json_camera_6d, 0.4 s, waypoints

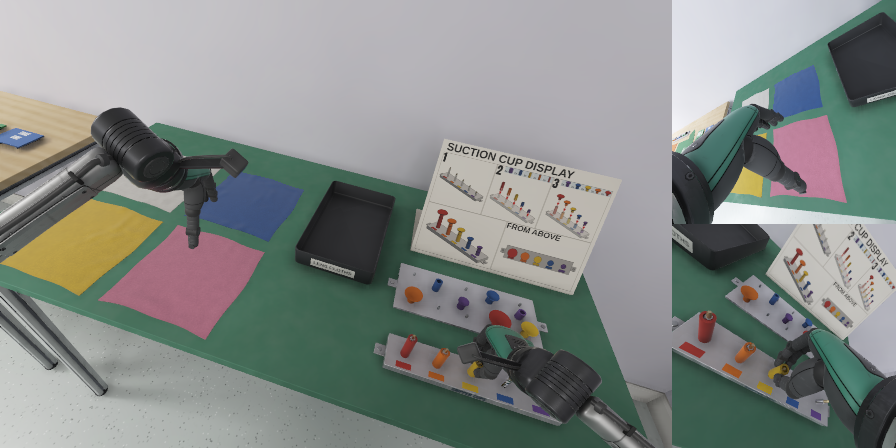R 264 260 597, -11 71 69, 28 -65 71, 8, tips 15 33 124, 24 56 125, 6 57 125, -10 42 56, -22 41 51. L -232 -12 560, -11 73 67, 5 68 -73, 96, tips 15 12 123, 21 -106 124, 4 -106 125, -13 -107 122, -28 -104 102. Base. Camera 619, 11 -74 -67
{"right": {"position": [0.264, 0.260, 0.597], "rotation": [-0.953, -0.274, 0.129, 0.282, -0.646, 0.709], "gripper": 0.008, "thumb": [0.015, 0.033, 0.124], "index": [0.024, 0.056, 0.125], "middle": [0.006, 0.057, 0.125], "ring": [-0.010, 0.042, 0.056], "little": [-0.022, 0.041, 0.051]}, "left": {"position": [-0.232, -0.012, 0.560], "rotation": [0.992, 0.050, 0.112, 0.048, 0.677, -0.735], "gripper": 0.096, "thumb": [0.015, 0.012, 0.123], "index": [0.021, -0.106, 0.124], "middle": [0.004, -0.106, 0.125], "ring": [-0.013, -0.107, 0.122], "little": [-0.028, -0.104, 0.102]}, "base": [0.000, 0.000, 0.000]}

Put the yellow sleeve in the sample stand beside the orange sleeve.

{"right": {"position": [0.263, 0.267, 0.604], "rotation": [-0.953, -0.274, 0.130, 0.283, -0.646, 0.709], "gripper": 0.000, "thumb": [0.018, 0.056, 0.115], "index": [0.021, 0.045, 0.121], "middle": [0.005, 0.046, 0.120], "ring": [-0.011, 0.042, 0.057], "little": [-0.021, 0.041, 0.051]}, "left": {"position": [-0.232, -0.012, 0.561], "rotation": [0.992, 0.050, 0.112, 0.049, 0.677, -0.735], "gripper": 0.096, "thumb": [0.015, 0.012, 0.123], "index": [0.021, -0.106, 0.124], "middle": [0.004, -0.106, 0.125], "ring": [-0.013, -0.107, 0.122], "little": [-0.028, -0.104, 0.102]}, "base": [0.000, 0.000, 0.000]}
